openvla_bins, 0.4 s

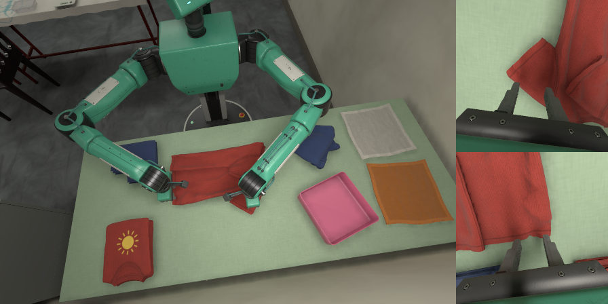R -242 176 893, 6 40 91, 14 90 -41, 39. L 92 190 855, 6 41 91, -13 -90 41, 45. Base. Camera 947, -6 -40 -91

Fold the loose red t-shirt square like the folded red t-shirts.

129 135 126 130 127 128 90 125 139 126 129 128 128 104 128 128 128
